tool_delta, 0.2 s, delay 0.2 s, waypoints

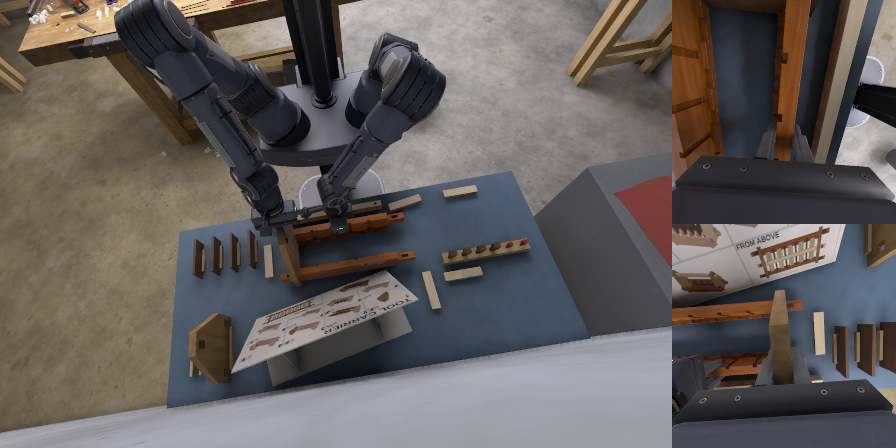R -229 790 333, 3 98 -21, -99 -1 -15, 18. L -80 895 404, 0 100 0, -15 0 99, 20. Base. Camera 947, -9 90 42, 99 10 0

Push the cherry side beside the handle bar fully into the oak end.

R500500501501499500520 L501500500500500501518 B500500500
